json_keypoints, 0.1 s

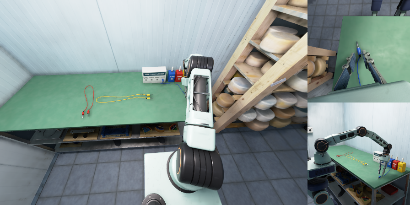R 545 -211 48, -43 -15 -89, -33 95 0, 27. Base. Head -4 52. Camera -5 130 716, 61 -4 -79, -7 -100 0
{"arm": {"points": [596.7, -194.0, 155.1, 552.8, -233.6, 48.1, 537.6, -189.4, 48.2]}, "base": [0.0, 0.0, 0.000], "head": [-0.069, 0.907]}

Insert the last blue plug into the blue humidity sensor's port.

{"arm": {"points": [591.1, -194.9, 143.5, 547.3, -234.2, 36.4, 532.3, -189.9, 36.5]}}
